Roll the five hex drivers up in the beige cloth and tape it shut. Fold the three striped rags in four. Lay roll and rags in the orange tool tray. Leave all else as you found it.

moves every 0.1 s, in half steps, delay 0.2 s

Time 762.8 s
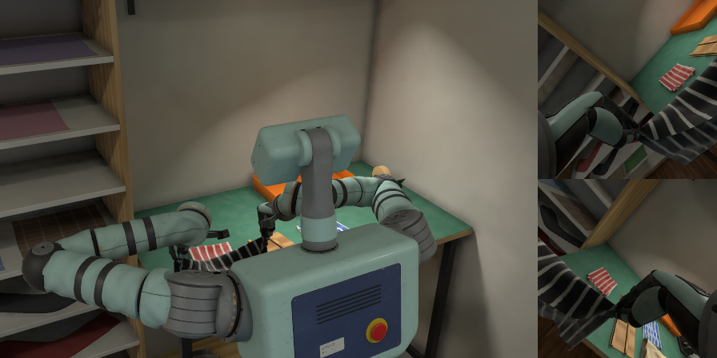C526 R503702578492598515453483586000t512527604i517537604m504539604e578680592 L453702551492599515547517413000t512472604i517461604m503457603e402668487

R501508498 L501508498
R501502498
hold
hold
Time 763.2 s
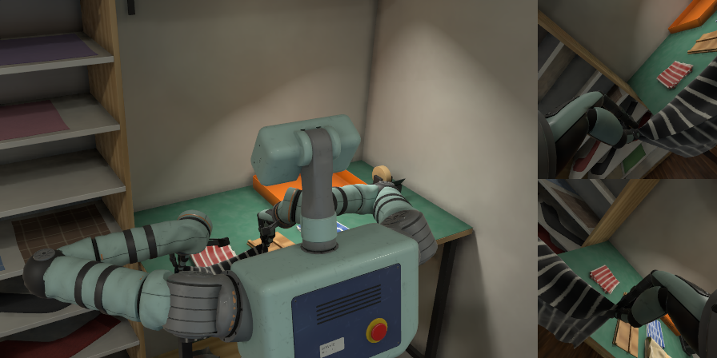C526 R503706578492598515453483586000t512527604i517537604m504539604e579682591 L453706550492599515547517413000t512472604i517461604m503457603e402670487

hold
hold
hold
hold
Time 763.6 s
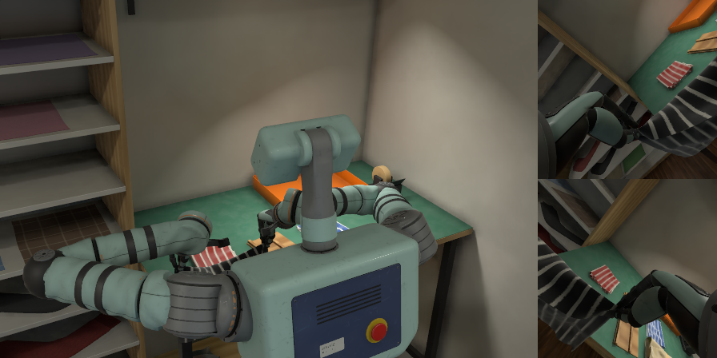C526 R503706578492598515453483586000t512527604i517537604m504539604e579682591 L453706550492599515547517413000t512472604i517461604m503457603e402670487

hold
hold
hold
hold
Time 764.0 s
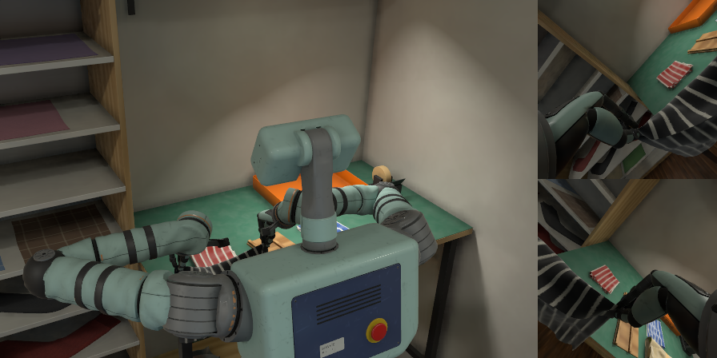C526 R503706578492598515453483586000t512527604i517537604m504539604e579682591 L453706550492599515547517413000t512472604i517461604m503457603e402670487

hold
hold
hold
hold
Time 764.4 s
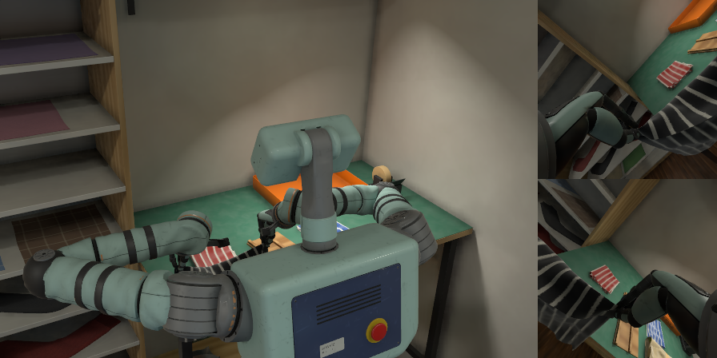C526 R503706578492598515453483586000t512527604i517537604m504539604e579682591 L453706550492599515547517413000t512472604i517461604m503457603e402670487

hold
hold
hold
hold
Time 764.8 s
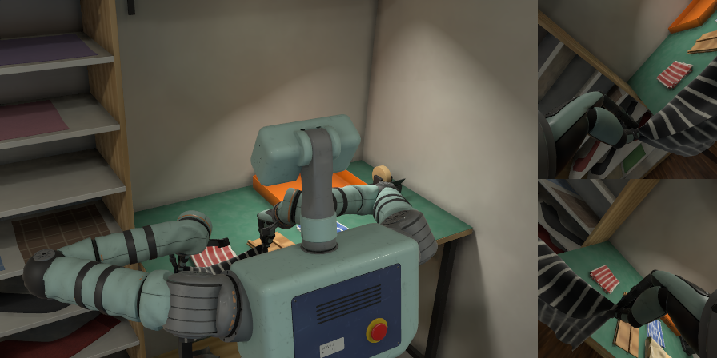C526 R503706578492598515453483586000t512527604i517537604m504539604e579682591 L453706550492599515547517413000t512472604i517461604m503457603e402670487

hold
hold
hold
hold
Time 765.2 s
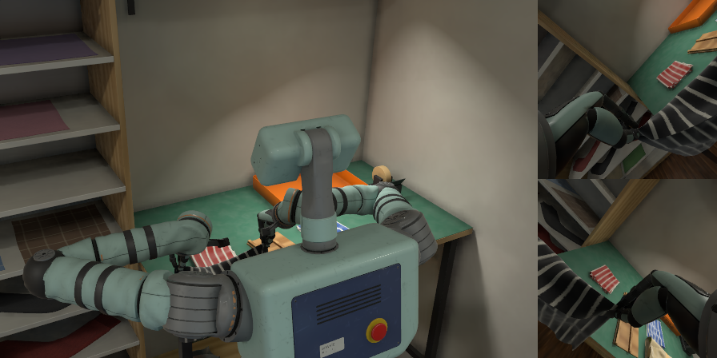C526 R503706578492598515453483586000t512527604i517537604m504539604e579682591 L453706550492599515547517413000t512472604i517461604m503457603e402670487

R500500497 L501500498
R500504497
R497510498 L498502499
R496514499 L497504500
R496516502 L495506504
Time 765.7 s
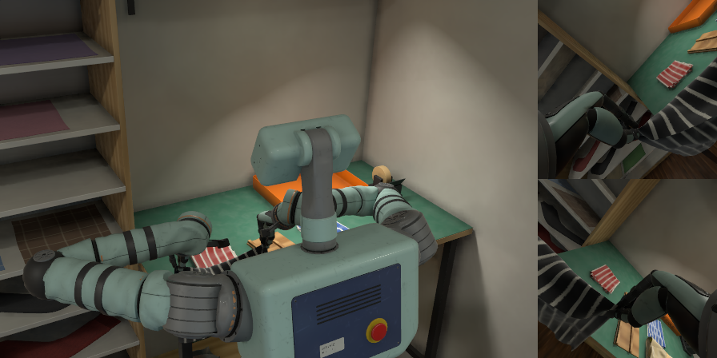C526 R503707578492598515453483586000t512527604i517537604m504539604e578684591 L453706550492599515547517413000t512472604i517461604m503457603e402671486

R493514507 L493506510
R490510515 L490508515
R487508522e501526491 L488508521
R487508525 L486506527502500501500
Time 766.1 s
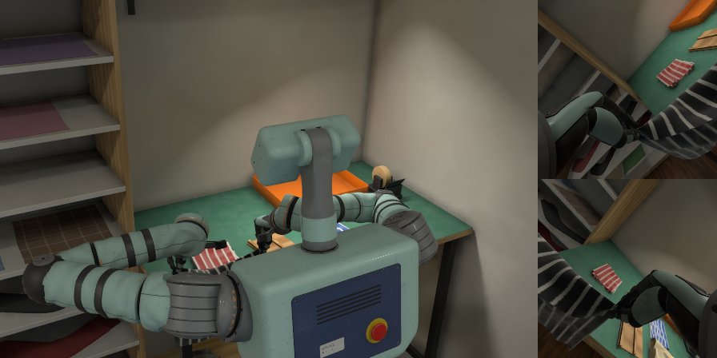C526 R501711580492599515453483586000t512527604i517537604m504539604e578688590 L451708553492599515547517413000t512472604i517461604m503457603e402673485

R487508525 L486508527
R487508525 L486508527
R486508527 L486506527
R486506527 L486506527
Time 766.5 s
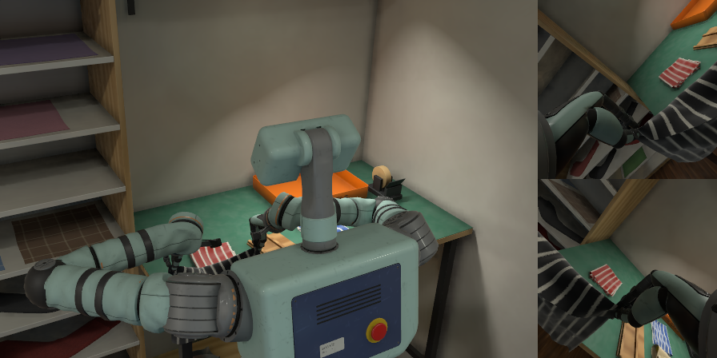C526 R497714586492599515453483586000t512527604i517537604m504539604e579692589 L447711559492598515547517413000t512472604i517461604m503457603e403675486

R487508525 L486508527
R485510524 L487512525
R487510522 L487512525
R488512524 L487514525
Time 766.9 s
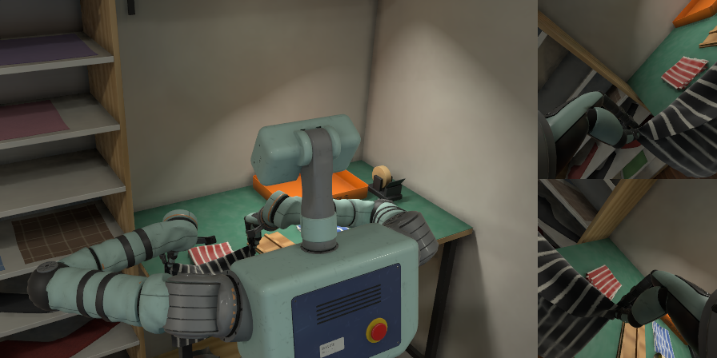C526 R494716592492599515453483586000t512527604i517537604m504539604e578693588 L444714565492598515547517413000t512472604i517461604m503457603e403678487

R488516524 L488514524
R488516524 L488516524
R488514524 L488516524
R489514522 L488516524
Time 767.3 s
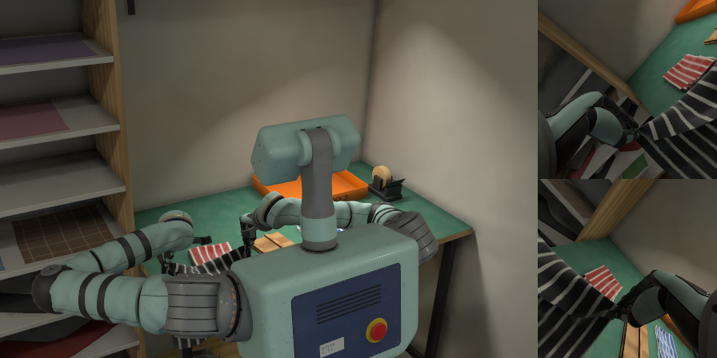C526 R491720598492599515453483586000t512527604i517537604m504539604e578695588 L441718571492598515547517413000t512472604i517461604m503457603e405681489

R488514521 L488516524
R488514521 L487514522500500500500
R489514522500500500500 L487514522
R491516520497500500500 L491516520498500499500
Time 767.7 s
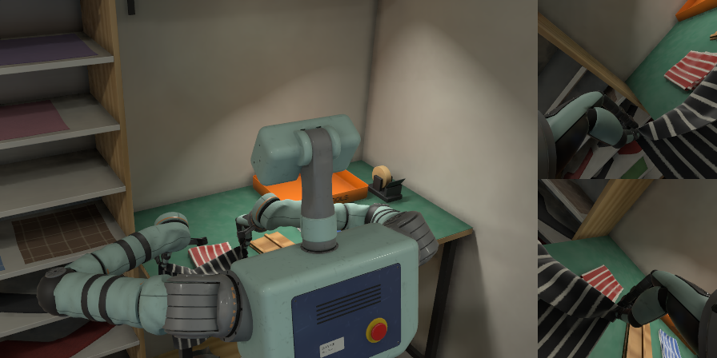C526 R488724603492599515453483586000t511527604i517537604m504539604e576696587 L437722577492599515547517413000t512472604i517461604m503457603e406683490

R490514517496500499500 L491516516497500498500
R492514514495500497500 L491514516495500497500
R492514514495500497500 L492514514495500497500
R494514515494500498500 L492514514495500497500
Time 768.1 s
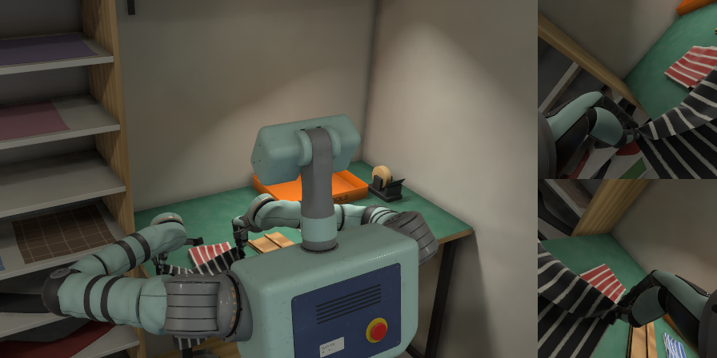C526 R486728608494599512452487587000t511527604i517537604m504539604e574696587 L435726581494599512547514413000t512472604i517461604m503457603e408685493

R494512513494500498500 L494514513497500498500
R496508509 L497508510496500499500
R497504505498500499500 L498504506
L499500502
